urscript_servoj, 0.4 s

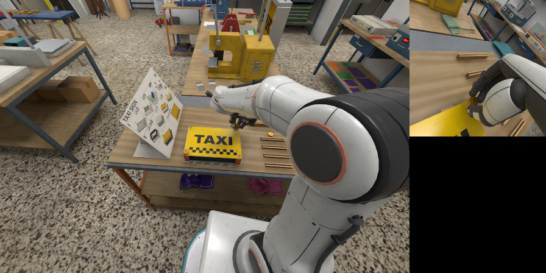R joints -26 8 118 -68 57 88, 592 112 120, 7 -2 -100, 73 -68 7, 15, tips 22 44 177, 33 82 178, 8 79 178, -14 61 80, -31 60 72. Torso joints 507. Base. Head 11 51. Camera 16 172 708, 62 12 -78, 20 -98 0
servoj([-0.4464, 0.1456, 2.0564, -1.1868, 0.9938, 1.5415])
rq_move(227)
set_thumb([0.022, 0.044, 0.177])
set_index([0.033, 0.082, 0.178])
set_middle([0.008, 0.079, 0.178])
set_ring([-0.014, 0.061, 0.080])
set_little([-0.031, 0.060, 0.072])
set_torso([0.507])
set_base([0.000, 0.000, 0.0000])
set_head([0.2002, 0.8874])

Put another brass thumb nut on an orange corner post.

servoj([-0.4473, 0.1681, 2.0718, -1.2160, 0.9752, 1.5893])
rq_move(255)
set_thumb([0.022, 0.061, 0.173])
set_index([0.031, 0.072, 0.175])
set_middle([0.008, 0.072, 0.175])
set_ring([-0.014, 0.061, 0.079])
set_base([0.000, 0.000, 0.0003])
